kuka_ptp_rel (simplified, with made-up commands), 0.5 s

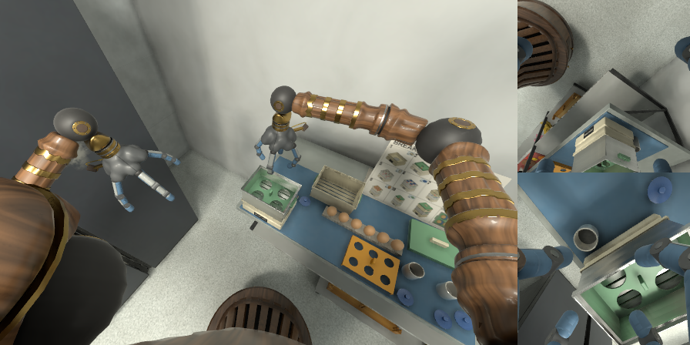R joints 16 83 -94 92 84 -86 -95, 659 69 1056, -1 1 -100, -99 16 1, 98, tips 0 -59 179, 59 0 178, 0 59 179, -59 0 179. L joints -74 -61 97 130 84 -103 -93, 419 478 1095, 9 -26 -96, 44 88 -20, 195, tips 0 110 179, 110 0 179, 0 -110 179, -110 0 179. Torso joints 450. Base. Camera 109 20 1687, 59 13 -79, 22 -98 0

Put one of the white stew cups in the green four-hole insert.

R: PTP_REL {A1 -3.97, A2 -1.17, A3 -1.56, A4 -13.58, A5 0.28, A6 2.95, A7 -39.59}
R: GRIP(98.5)
L: PTP_REL {A1 -0.04, A2 -0.05, A3 0.08, A4 0.04, A5 0.08, A6 -0.03, A7 0.08}
